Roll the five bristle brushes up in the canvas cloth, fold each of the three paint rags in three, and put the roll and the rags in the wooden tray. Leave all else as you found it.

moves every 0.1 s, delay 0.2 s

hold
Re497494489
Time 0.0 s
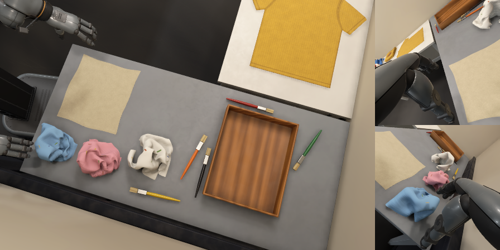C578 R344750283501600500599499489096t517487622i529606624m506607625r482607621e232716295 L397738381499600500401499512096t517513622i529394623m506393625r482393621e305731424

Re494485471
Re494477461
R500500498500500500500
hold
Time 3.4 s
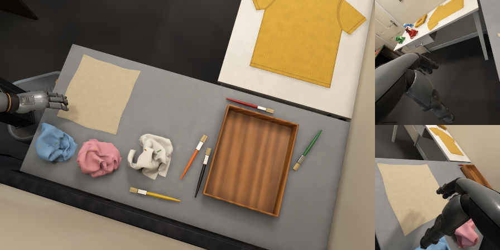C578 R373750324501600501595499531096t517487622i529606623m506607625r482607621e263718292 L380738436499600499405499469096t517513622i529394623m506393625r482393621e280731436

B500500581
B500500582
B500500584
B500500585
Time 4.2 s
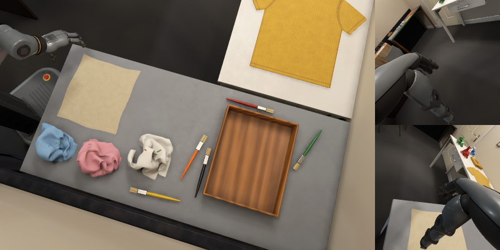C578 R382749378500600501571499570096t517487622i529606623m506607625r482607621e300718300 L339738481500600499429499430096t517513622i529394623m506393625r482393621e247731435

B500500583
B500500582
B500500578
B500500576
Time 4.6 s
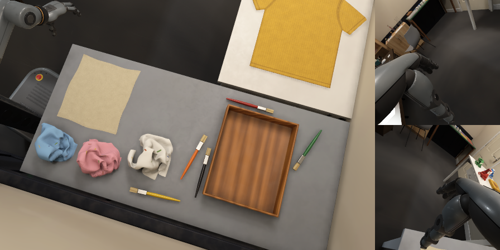C578 R374750411500600501548499588096t517487622i529606623m506607625r482607621e317718312 L304738497500600499452499413096t517513622i529394623m506393625r482393621e231731429

B500500573
B500500570
B500500566
R500500499 B500500561
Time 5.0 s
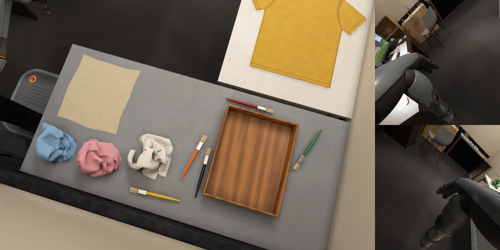C578 R362749434500600501527499596096t517487622i529606623m506607625r482607621e329718325 L274738503500600499473499404096t517513622i529394623m506393625r482393621e218731419

B500500556
B500500552
B500500547
B500500541
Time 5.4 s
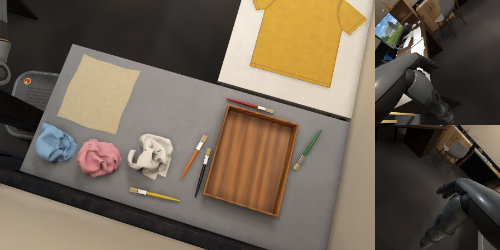C578 R349750451500600501509499600096t517487622i529606623m506607625r482607621e336718338 L250738502500600499491499400096t517513622i529394623m506393625r482393621e210731410

B500500535
R501500500 L501500500 B500500530
B500500525
B500500519
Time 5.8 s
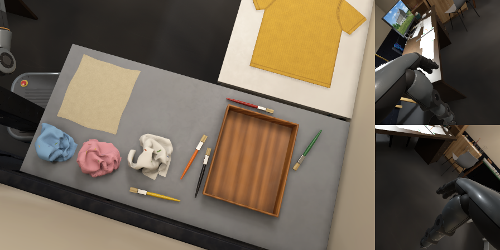C578 R339750460500600501498499600096t517487622i529606623m506607625r482607621e340718348 L235738500500600499502499400096t517513622i529394623m506393625r482393621e205731402

B500500512
R501500499 L501499500 B500500506
B501500500
B503500495
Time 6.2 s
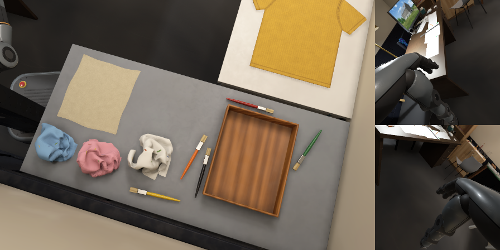C578 R334750464500600501492499600096t517487622i529606623m506607625r482607621e341718352 L227738498500600499508499400096t517513622i529394623m506393625r482393621e203731399

B507500490
L500501501 B510500485
B514500481
B517500477
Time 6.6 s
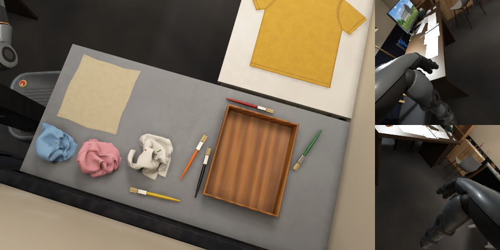C578 R335749465500600501494499600096t517487622i529606623m506607625r482607621e341718353 L230738500500600500506500400096t517513622i529394623m506393625r482393621e204731401

L501500501 B520500473
B523499469
B527499464
B530499461
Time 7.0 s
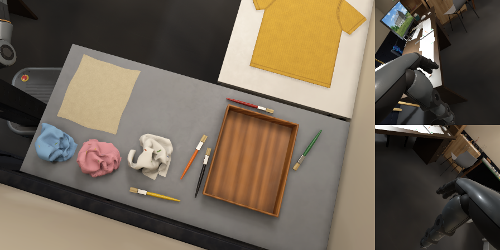C578 R342749467500600501501499600096t517487622i529606623m506607625r482607621e339718355 L239738510500600499499499400096t517513622i529394623m506393625r482393621e205731412

B532499459
B535498454
R501500499 B538498450
B541498447
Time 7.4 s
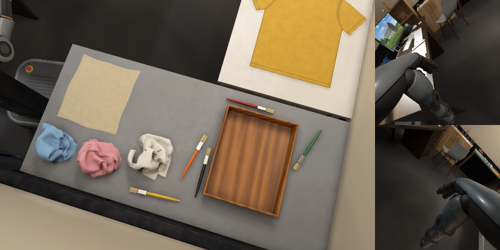C578 R353750471500600501513499599096t517487622i529606623m506607625r482607621e337718359 L256738526500600499487499401096t517513622i529394623m506393625r482393621e210731431

B544498445
B546497440
L501501501 B548497436
B551497435
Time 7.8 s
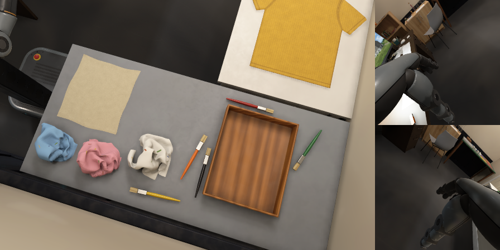C578 R369749473500600501529499596096t517487622i529606623m506607625r482607621e334718366 L282738543500600499470499404096t517513622i529394623m506393625r482393621e221731457

B553497433
B555496429
L501500500 B556496426
B558496425
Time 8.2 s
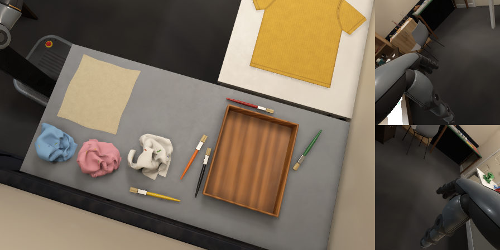C578 R388749472500600501548499587096t517487622i529606623m506607625r482607621e332718374 L318738559500600499451499413096t517513622i529394623m506393625r482393621e240731486

B559495424
B562495421
B563495420
B564495420
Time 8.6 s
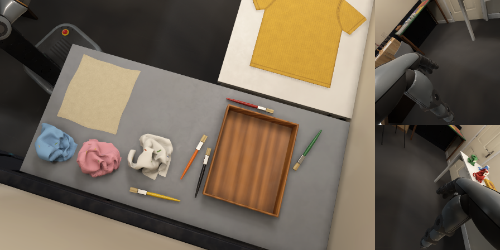C578 R410749466500600501568499573096t517487622i529606623m506607625r482607621e332718384 L362738567500600499432499427096t517513622i529394623m506393625r482393621e269731514

R501500499500501500500 B564494417
R500500498 B565494416
B565494417
B565494417
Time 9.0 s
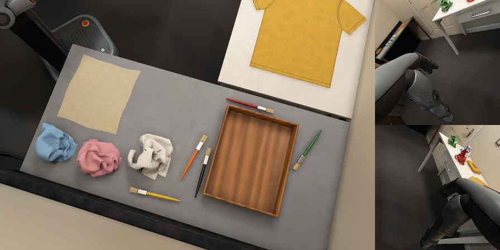C578 R431749454501600501585499553096t517487622i529606623m506607625r482607621e335718394 L411738564500600499416499446096t517513622i529394623m506393625r482393621e307731537

L501500499 B565494417
B566494416
B566494416
B566494416
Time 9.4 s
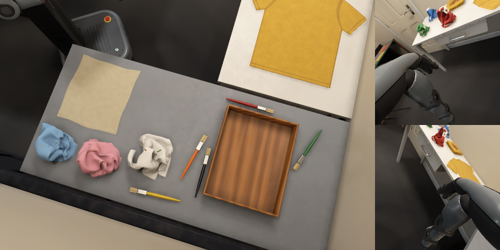C578 R449749437501600500596499529096t517487622i529606623m506607625r482607621e340718404 L458738548499600499405499470096t517513622i529394623m506393625r482393621e351731549

B565494418
B564494419
B563494420
B562494422
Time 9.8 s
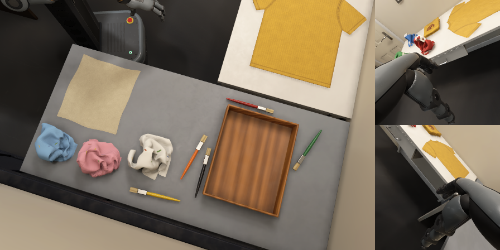C578 R461750415501600500600499503096t517487622i529606623m506607625r482607621e348718413 L500738520499600500400499496096t517513622i529394623m506393625r482393621e396731549

B561494424
B559495427
B558495431
R499500500 B557496433
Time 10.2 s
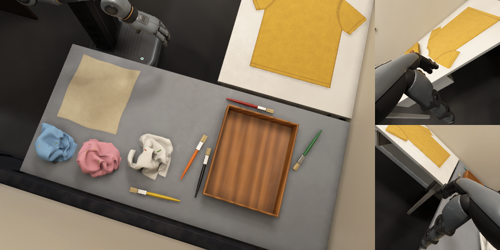C578 R467750392501600500597499477096t517487622i529606623m506607625r482607621e357718418 L531738483499600500402499522096t517513622i529394623m506393625r482393621e439731538

B554496435
B552496437
B550497439
B548497444
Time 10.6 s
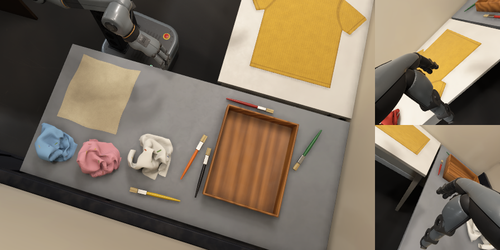C578 R468750373501600500591499458096t517487622i529606623m506607625r482607621e367718421 L549738450499600500409499541096t517513622i529394623m506393625r482393621e474731519

B546497446
B544498448
R500500500 B541498452
L500500501 B538498455
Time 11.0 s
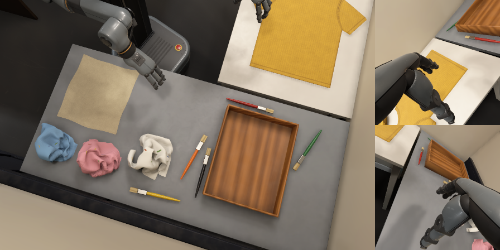C578 R465750354501600500581499441096t517487622i529606623m506607625r482607621e375718422 L560738413499600500419499558096t517513622i529394623m506393625r482393621e500731496

B536499458
R499499501 B534499463
B530499466
B527499468
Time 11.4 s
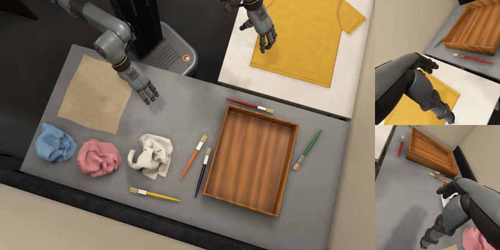C578 R460750338501600500569499428096t517487622i529606623m506607625r482607621e382718421 L563738381499600500430499571096t517513622i529394623m506393625r482393621e517731475

L499499501 B524500473
B521500477
R500499501500499500500 B518500479
B514500482
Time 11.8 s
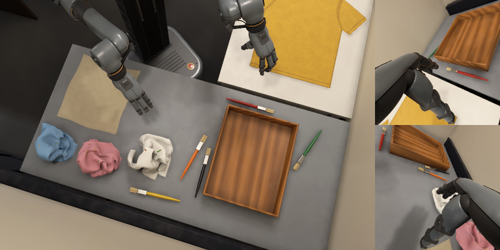C578 R456750329501600499562499421096t517487622i529606623m506607625r482607621e387718419 L563738361499600500438499578096t517513622i529394623m506393625r482393621e527731458

R500500500 L500499501 B511500486
L500499502 B508500489
B505500492
hold
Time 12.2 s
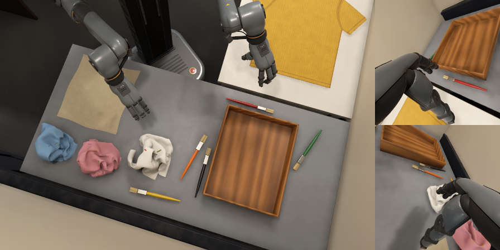C578 R454750325501600500559499419096t517487622i529606623m506607625r482607621e390718417 L562738352499600501441499581096t517513622i529394623m506393625r482393621e531731449

hold
B500500500
B500500497
B501500490
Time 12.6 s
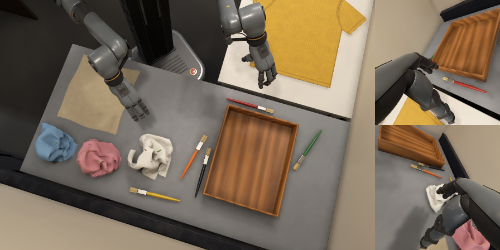C578 R453750325501600499558499418096t517487622i529606623m506607625r482607621e390718417 L562738350499600500442499582096t517513622i529394623m506393625r482393621e532731448

B502500478
B503500467
R499500500 L499500499 B503500458
R498500500 B504500450
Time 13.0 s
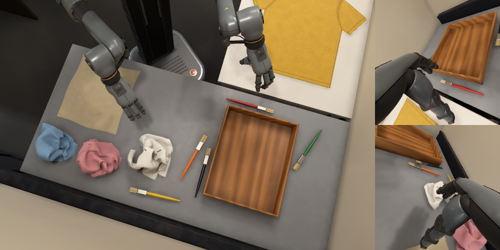C578 R450749325501600499555499417096t517487622i529606623m506607625r482607621e390718419 L560738347499600500445499583096t517513622i529394623m506393625r482393621e533731445

B505500442
L499500499 B506500436
L499500499 B506500431
B506500427
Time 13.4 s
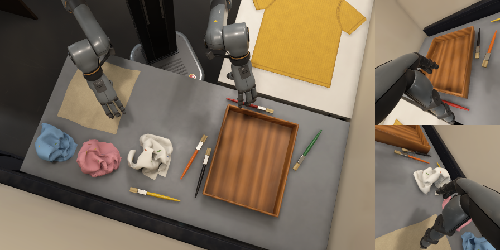C578 R431749327501600499540499408096t517487622i529606623m506607625r482607621e388718429 L543738330499600500460499592096t517513622i529394623m506393625r482393621e533731434

B506499423
R499500501 B506499422
B506499421
B506499422
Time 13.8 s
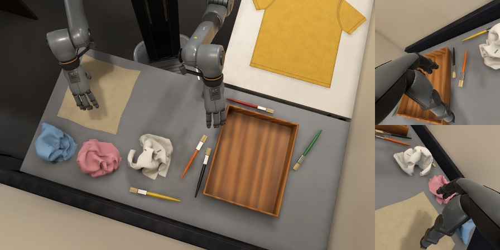C578 R407750335501600499518499402096t517487622i529606623m506607625r482607621e389718444 L517738313500600501482499598096t517513622i529394623m506393625r482393621e531731416

B506499426
B506499430
B506499434
B505499441
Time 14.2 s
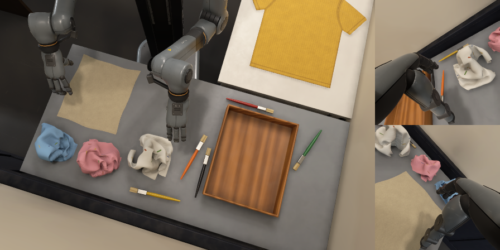C578 R388750347500600499498499400096t517487622i529606623m506607625r482607621e393718459 L490738303500600501503499600096t517513622i529394623m506393625r482393621e525731398

B504499449
R501500500 B503499457
B502499465
R501499499 L501500500 B501499475
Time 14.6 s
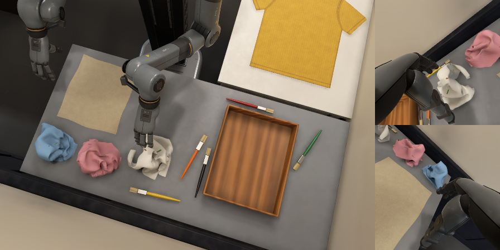C578 R372750362500600499478499403096t517487622i529606623m506607625r482607621e399718470 L463738298500600501523499597096t517513622i529394623m506393625r482393621e517731386

B501499485
R501500499 L502500500
hold
hold
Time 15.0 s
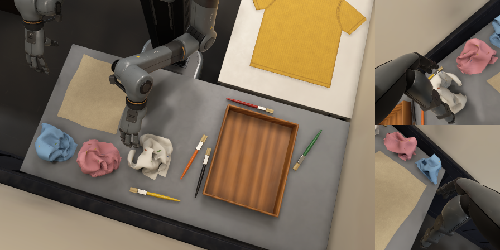C578 R367750368500600499471499404096t517487622i529606623m506607625r482607621e402718474 L454738298500600501529499596096t517513622i529394623m506393625r482393621e513731381

hold
hold
hold
R497498500500499500500 L504500499500497500500t500499500i500501500m500501500r500501500e503500498 B500500500
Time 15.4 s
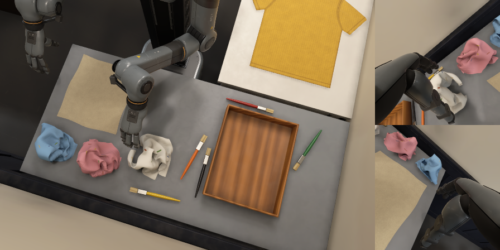C578 R368750368500600499471499404096t517487622i529606623m506607625r482607621e402718474 L455738298500600501529499596096t517513622i529394623m506393625r482393621e513731381

R495495499500498500500 L508500497500493500500t500494502i499506501m500507500r501507500e507499497
R491492498500496500500e491501496 L513500495500489500500t500489502i499511501m500512500r501512500e511498495
R488491498500495500500e489502494 L517500494500486500500t500486501i499514501m500512500r501512500e514498493
R486490499500495500500e486502495 L519500493500485500500t500487500i499512500m500512500r501512500e514498492
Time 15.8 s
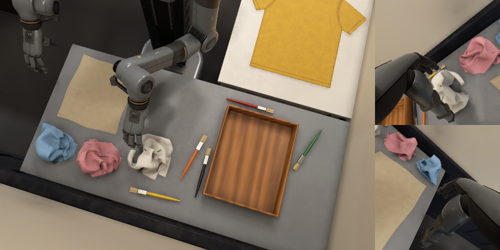C578 R366748367500600499474499404096t517487622i529606623m506607625r482607621e400718474 L457738297500600501522499598095t517509623i529399624m506397625r482398621e515731380

R486489499500495500500 L520500493500484500500t500491499i499511500m500512500r501512500e513497491
R486489498500495500500 L520500493500483500500t500490500i499511500m500512500r501512500e512497492
R486489498501494500500 L520500493500483500500t500487500i499512500m500512500r501512500e506498495
R486489498500494500500 L519500493500484500500t500487500i499512500m500512500r501512500
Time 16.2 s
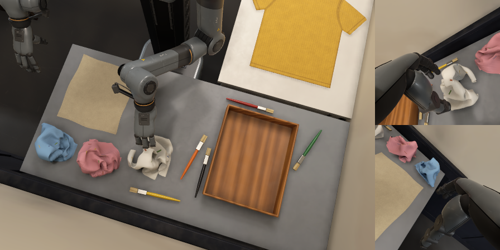C578 R360744367500600499481499402096t517487622i529606623m506607625r482607621e395718472 L466738294500600501498499600064t517494623i527415625m506413625r484414621e521730377

R486489498500495500500 L519500493500484499500t500490500i499510500m500512500r501511500
R486489498500495500500 L519500493500484499500t500492500i499505500m500505500r500505500
R486489499500495500500 L519500493499484500500t500498500i500503500m500504500r500503500
R487489499500495500500 L520502493499484500500t500497500
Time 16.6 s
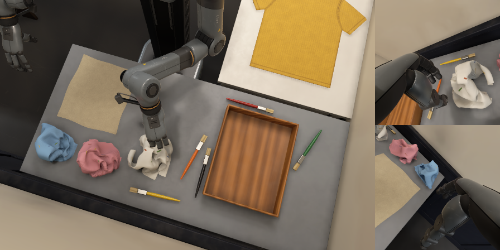C578 R354739366500600500490500400096t517487622i529606623m506607625r482607621e387717469 L474738291500600501473499596035t517480624i526429625m506428625r485428621e521729376

R488489498500494500500 L522505493500484500500t500496499i500504499m500503499
R488489497500495500500 L524511492500484500500t500499500i500501500m500501500r500501500
R489490497500495500500 L526517491500483499500
R491490498500495500500 L528521491500483499500t500501500e507499499
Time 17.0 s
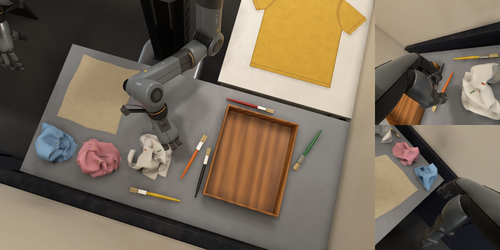C578 R348734365500600500499500400096t517487622i529606623m506607625r482607621e380716467 L484740288499600500450500587028t517476623i525432624m506431624r485430621e519729376

R492490498500495500500 L528522491500484500500i500499500e510498498
R492489497500495500500 L529522491500484500500e506499499
R492490497500495500500 L528522491500484500500
R491490497500495500500 L527522490500484500500e503499497
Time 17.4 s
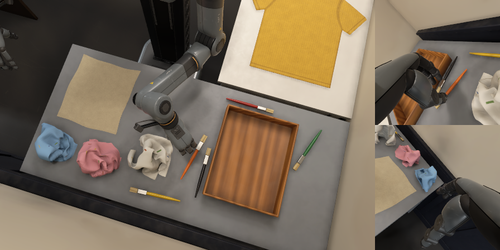C578 R344730364500600500507500400096t517487622i529606623m506607625r482607621e374714464 L496749284500600500430500571029t517476623i526431625m506431625r485430621e522729376

R491490498500496500500 L525521491499485500500e505498495
R493492498500497500500 L521516493499488500500e503498496
R496495499500497500500 L515511496500492500500e500499497
R498497500 L508505498500496500500
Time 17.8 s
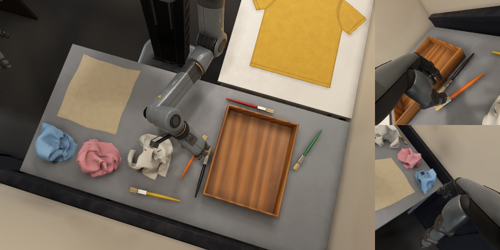C578 R341726363500600500513500401096t517487622i529606623m506607625r482607621e369713461 L507759280500600500415500553029t517476623i526430625m506431625r485430621e523728374

hold
hold
hold
R500501500 L500501500
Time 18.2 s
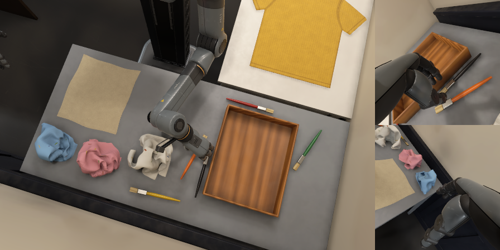C578 R340725362500600500515500401096t517487622i529606623m506607625r482607621e368712460 L510761280500600500413500549029t517476623i526430625m506431625r485430621e523728374

R500505500e500506499 L500506500e500505500
R500513500e500514499 L500513500e500513500
R500520500e501520500 L500520500e500519500
R500524500e501521501 L500524500e500521500
R500525500e501521501 L500525500e500521501
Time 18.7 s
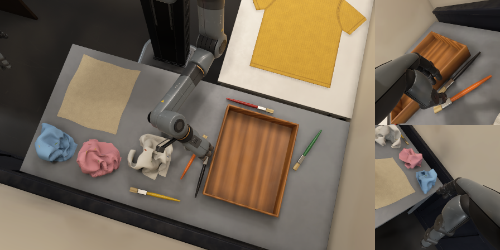C578 R340726362500600500515500401096t517487622i529606623m506607625r482607621e368715460 L510763280500600500413500549029t517476623i526430625m506431625r485430621e523731374

R500522500e500521500 L500521500e500520500
R501515500e498520498 L500514501e500520499
Re498512498 L500506501e500513499
R500500500 L500501500
